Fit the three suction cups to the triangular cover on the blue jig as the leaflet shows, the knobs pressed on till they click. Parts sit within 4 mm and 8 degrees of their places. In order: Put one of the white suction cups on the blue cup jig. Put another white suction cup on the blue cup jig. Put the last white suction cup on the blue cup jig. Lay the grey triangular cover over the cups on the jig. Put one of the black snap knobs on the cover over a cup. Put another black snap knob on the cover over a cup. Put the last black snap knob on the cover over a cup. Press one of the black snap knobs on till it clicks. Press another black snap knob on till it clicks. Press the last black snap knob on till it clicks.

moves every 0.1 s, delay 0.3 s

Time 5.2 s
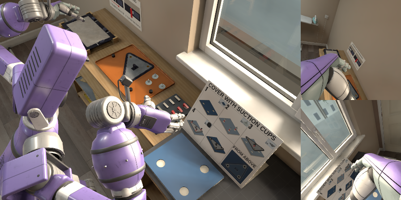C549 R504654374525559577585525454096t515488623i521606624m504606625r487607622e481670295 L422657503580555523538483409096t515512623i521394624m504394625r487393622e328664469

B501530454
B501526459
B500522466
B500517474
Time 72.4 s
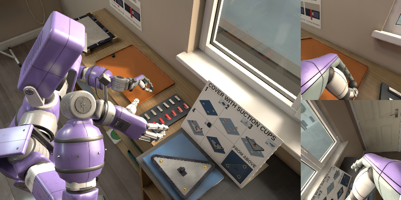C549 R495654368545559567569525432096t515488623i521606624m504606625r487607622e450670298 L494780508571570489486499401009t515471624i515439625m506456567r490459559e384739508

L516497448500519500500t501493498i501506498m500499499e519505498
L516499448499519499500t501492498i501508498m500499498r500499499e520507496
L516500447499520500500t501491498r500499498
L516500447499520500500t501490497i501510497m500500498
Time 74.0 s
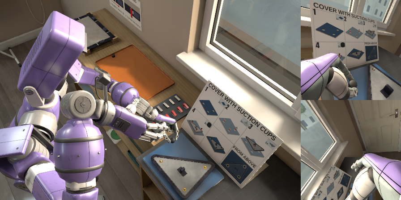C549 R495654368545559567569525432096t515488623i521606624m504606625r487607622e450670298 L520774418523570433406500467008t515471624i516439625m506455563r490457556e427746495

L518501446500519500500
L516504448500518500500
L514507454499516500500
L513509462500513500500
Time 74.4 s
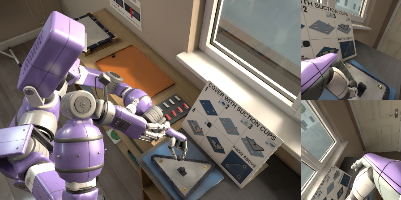C549 R495654368545559567569525432096t515488623i521606624m504606625r487607622e450670298 L527774396504570429400500494008t515471624i516439625m506455563r490457556e445742484

L510510475500508500500
L506510484500505500500
L502508494
Lt501492498i500507498
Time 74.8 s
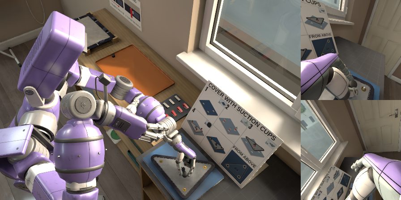C549 R495654368545559567569525432096t515488623i521606624m504606625r487607622e450670298 L532777378489570429401500516008t515471624i516439625m506455563r490457556e458735469

Lt502495499i500504499r500500501
L500500500m500500502r500501502
L500500499t501495499r500501503
L499500495m500500503
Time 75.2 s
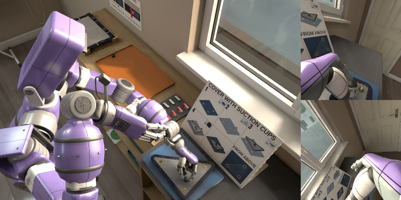C549 R495654368545559567569525432096t515488623i521606624m504606625r487607622e450670298 L533779375487570429402500518009t515471624i516439625m506455563r490457556e460734463

L498500490
L497501484
L496503482
L497504485
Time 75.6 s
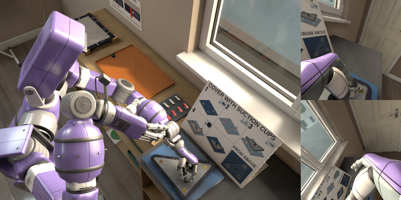C549 R495654368545559567569525432096t515488623i521606624m504606625r487607622e450670298 L533779374487570429402500518009t517471624i515438626m506456566r490458558e460734463

L497505489
L499506494
L499506498
L500506500
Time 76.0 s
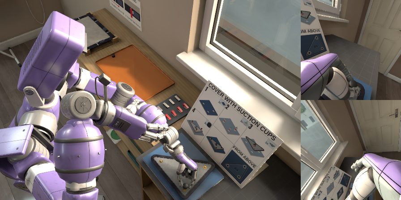C549 R495654368545559567569525432096t515488623i521606624m504606625r487607622e450670298 L532780368487570429402500518009t517471624i515438626m506456566r490458559e461735458

L500506500t499495499r500500501
L500505500
L500504500t499496499i500504499
L500502500t500499500i500501500r500500499
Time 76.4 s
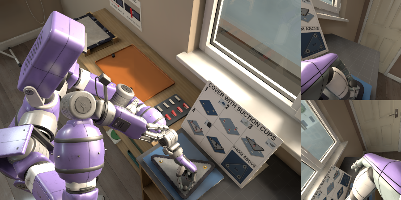C549 R495654368545559567569525432096t515488623i521606624m504606625r487607622e450670298 L531783367487570429402500518009t517471624i515438626m506456566r490458559e460736456

Lt501500500i500499500r500500499
Lt501502500i500499500
Lt501502500i500498500
Lt501503500i500498500
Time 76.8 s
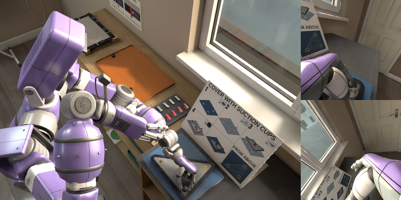C549 R495654368545559567569525432096t515488623i521606624m504606625r487607622e450670298 L531784367487570429402500518010t516471624i515437626m506456566r490458559e460736455

Lt500504500i500496500
Lt499502500i499495500m500500502r500501503
Li500496500m500499503r500501505
Lm500499504r500501505
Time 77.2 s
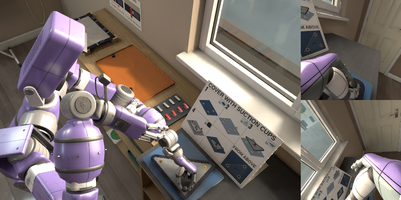C549 R495654368545559567569525432096t515488623i521606624m504606625r487607622e450670298 L531784367487570429402500518014t517474624i515435626m506455567r490458559e460736455

Lm500500502r500501504
Lt499500500m500500502
Lm500500502r500500502
hold
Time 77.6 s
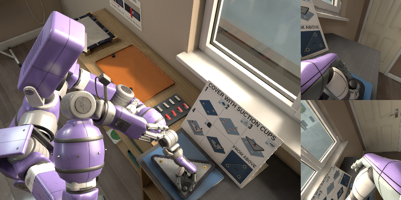C549 R495654368545559567569525432096t515488623i521606624m504606625r487607622e450670298 L531784367487570429402500518018t516476624i515431626m506455570r490459563e460736455

Lm500500502r500500501
L500499501
L500492503m500501501
L499484508500498500500t500502500i499498499
L497480522500494500500t500503500m500501501
L494482536500490500500i500498500e488506541
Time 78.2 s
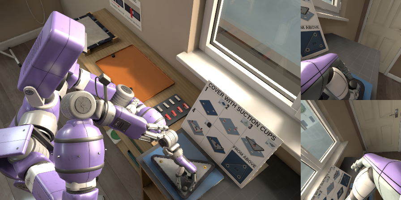C549 R495654368545559567569525432096t515488623i521606624m504606625r487607622e450670298 L531784367487570429402500518018t515476624i516431626m507455573r490460566e460736455

L492486548500487500500
L491491554499485500500
L490496558499484501500
L489499558500484501500
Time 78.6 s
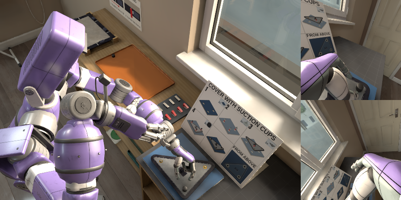C549 R495654368545559567569525432096t515488623i521606624m504606625r487607622e450670298 L530776377494570429400500508021t515478624i515429625m507456574r490460566e457737466

L489500558500484500500
L488501557500484500500e466505533
L487501556500484500500e466501532
L487501555500484500500
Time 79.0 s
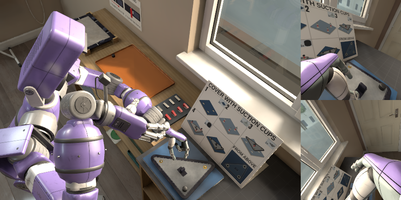C549 R495654368545559567569525432096t515488623i521606624m504606625r487607622e450670298 L526774401510570429401499485021t515478624i515428626m507456574r490460566e444743483

L485501556500484500500
L484501556500484501500
L483501554500484500500
L481501554500484500500e465491522
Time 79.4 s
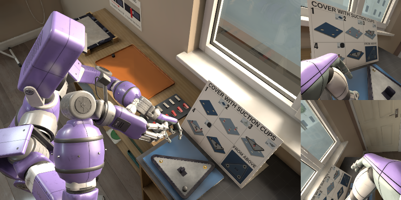C549 R495654368545559567569525432096t515488623i521606624m504606625r487607622e450670298 L521774425527569433407500462021t515478624i515428626m507456574r490460566e430744496

L479501554500483500500e464488522
L478500552500483500500e466487519
L476501551500483500500
L473501551500483500500
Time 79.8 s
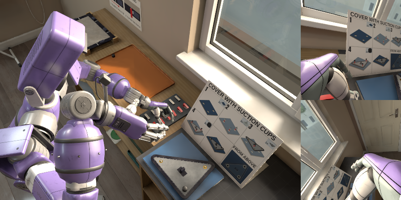C549 R495654368545559567569525432096t515488623i521606624m504606625r487607622e450670298 L513774449542569441419500442021t515478624i515428626m507456574r490460566e414742506

L472501548500484500500
L469501548500483501500e466481512
L466501548501483501500e465479511
L465501545501483500500e464481506
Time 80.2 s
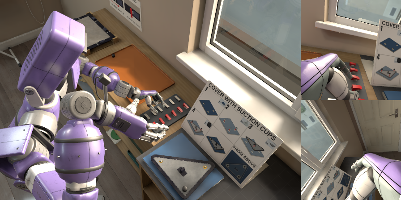C549 R495654368545559567569525432096t515488623i521606624m504606625r487607622e450670298 L503774470555569453435500424021t515479624i515428626m507456574r490460566e399736513

L463502543500483500500
L460502542500483500500
L457503539500484500500
L456503537500484500500e455492485
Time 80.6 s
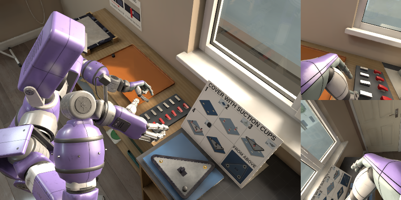C549 R495654368545559567569525432096t515488623i521606624m504606625r487607622e451670298 L489774490564569468455500411021t515479624i515428626m507456574r490460566e384728517

L453506536500484501500e455492481
L455507532500485501500e459494478
L457509527500486500500e463496476
L464510521501489500500e471498478
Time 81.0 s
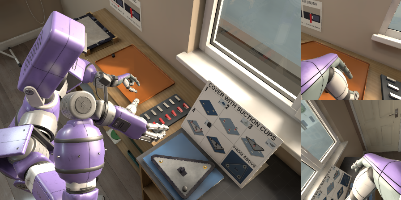C549 R495654368545559567569525432096t515488623i521606624m504606625r487607622e450670298 L472774507570569483476500403021t515479624i515428626m507456574r490460566e365723513

L475511515501492500500e481501483
L485511509
L493508503500498500500
hold
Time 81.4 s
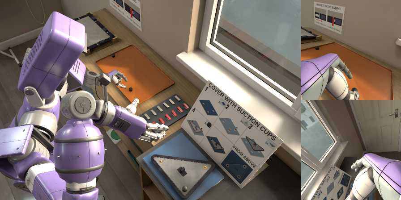C549 R495654368545559567569525432096t515488623i521606624m504606625r487607622e451670298 L455778517572570495494500400021t515479624i515428626m507456574r490460566e350720504

hold
hold
L504504500
L508508500
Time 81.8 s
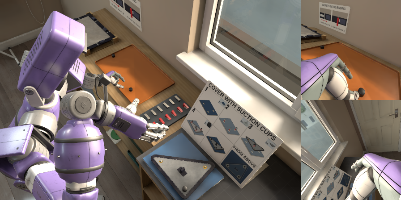C549 R495654368545559567569525432096t515488623i521606624m504606625r487607622e450670298 L452781519572570498497500400021t515479624i515428626m507456574r490460566e347721500

L513514499
L516517499
L516518499e517516503
L514516499
L512513499
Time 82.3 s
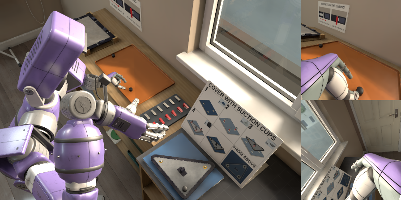C549 R495654368545559567569525432096t515488623i521606624m504606625r487607622e450670298 L455784519572570498496500400021t515479624i515428626m507456574r490460566e350725501

L508508499
L504504500
hold
hold
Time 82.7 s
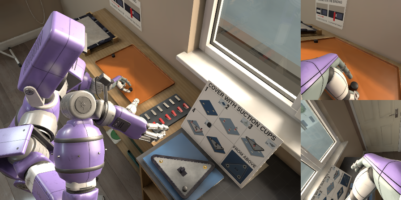C549 R495654368545559567569525432096t515488623i521606624m504606625r487607622e450670298 L461790518572570498496500400021t515479624i515428626m507456574r490460566e356731501

Lt500497500i500503500
Lt500495500i500505500
Lt500495500i500505500
Lt500495500i500506500
Lt500496500i500506500
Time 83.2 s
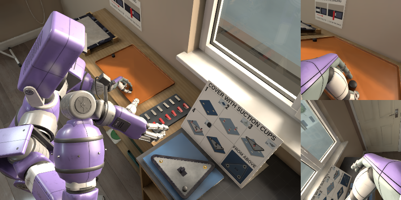C549 R495654368545559567569525432096t515488623i521606624m504606625r487607622e450670298 L462791518572570497496500400021t515478624i515429626m507456574r490460566e357732501

Lt500496500i500506500
Lt499496500i500506500
Lt500498500i500503499
Lt500494498i501507497m500500499r500500498
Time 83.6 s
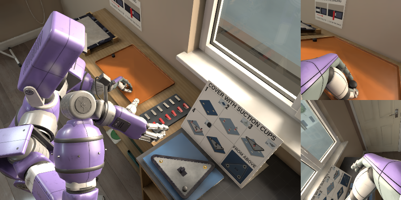C549 R495654368545559567569525432096t515488623i521606624m504606625r487607622e450670298 L462791518572570498496500400011t515472624i516436626m507456574r490460566e357732501

Lt501489497i502511496m500500497r500500497
hold
Lt501488497m500500497r500500497
Lm500500497r500500497
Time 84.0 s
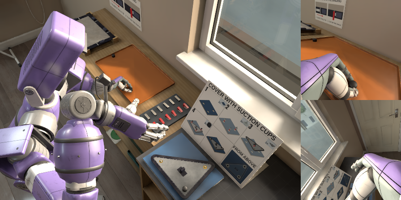C549 R495654368545559567569525432096t515488623i521606624m504606625r487607622e450670298 L462791518572570498496500400009t515472625i515438626m507456574r490460566e357732501

Li501510497m500500497
Lm500500497r500500497
L500499500
L501491499m500500497r500499497
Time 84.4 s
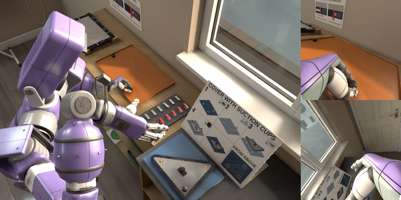C549 R495654368545559567569525432096t515488623i521606624m504606625r487607622e450670298 L462791518572570497496500400008t515471624i516439625m507456570r490460562e357732501

L503481498500501500500
L511472494500503500500e506487515
L521468488500504500500m500500497r500499498e515488520
L532470480500506500500e527495521
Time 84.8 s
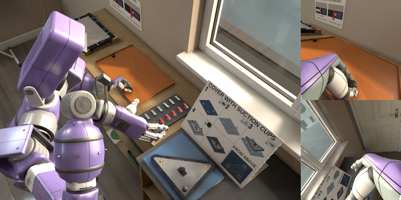C549 R495654368545559567569525432096t515488623i521606624m504606625r487607622e450670298 L462790518572570497496500400008t515471624i515439625m507456567r490460559e357732501

L539476473500509500500e535502518
L543484467500511500500e541509514
L543491464500511500500e543514508
L540497461499511500500e541518501
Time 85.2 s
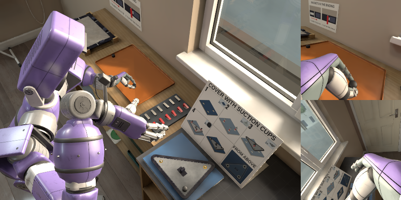C549 R495654368545559567569525432096t515488623i521606624m504606625r487607622e450670298 L470778513571570493491500400008t515471624i515439625m507456563r490458556e363728508

L539499457499511500500e540521495
L536500455500511500500e538522490
L534500454500512500500
L532500453500512500500
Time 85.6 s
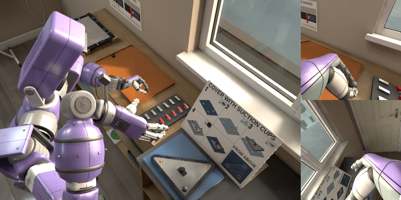C549 R495654368545559567569525432096t515488623i521606624m504606625r487607622e451670298 L488773498570570483476500403008t515471624i515439625m507456563r490458556e380734512

L530500452499511500500
L529500449499511500500e534519478
L528500449500512500500e534515478
L527500450500512500500e533513477
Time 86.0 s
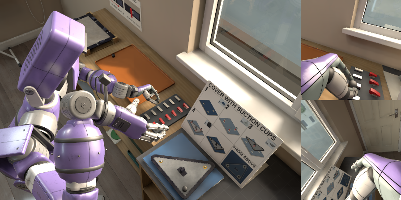C549 R495654368545559567569525432096t515488623i521606624m504606625r487607622e451670298 L503774479566570472461500408008t515471624i515439625m507456563r490458556e396743507

L527500449499511500500e533512474
L527500449499511500500e533510473
L527499450500511499500e532507473
L528500449500512500500e533504471
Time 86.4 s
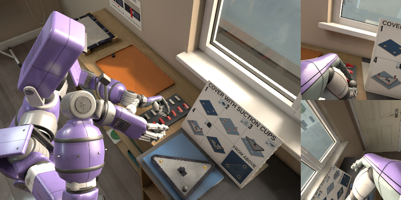C549 R495654368545559567569525432096t515488623i521606624m504606625r487607622e450670298 L515774458560570461446500416008t515471624i515439625m507456563r490458556e410750497

L528500451500511500500e533501471
L529500451499511500500e533498471
L530500452499511500500e533495471
L532501453500511500500e534491469
